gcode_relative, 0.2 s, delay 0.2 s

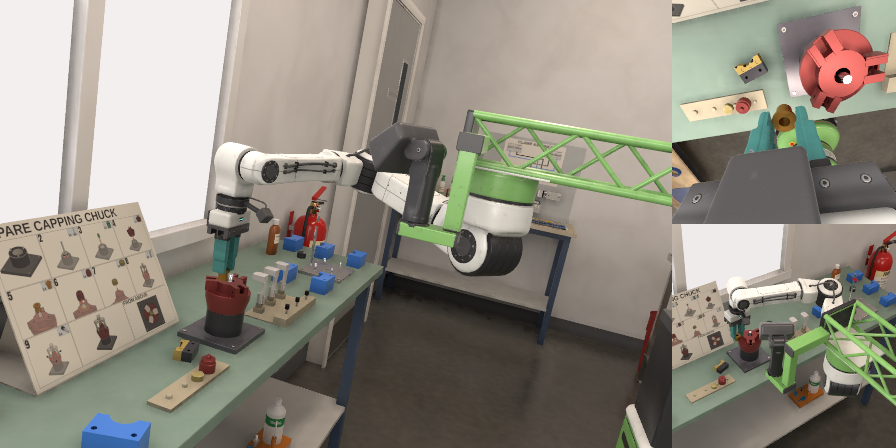R 845 71 195, -1 0 -100, 0 -100 0, 27. Base. Camera 296 1124 564, 28 -94 -20, -93 -32 17

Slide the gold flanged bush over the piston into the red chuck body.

G91 G1 X5.8 Y-22.9 Z-6.1 A0.0 B0.0 C0.0 S0.4
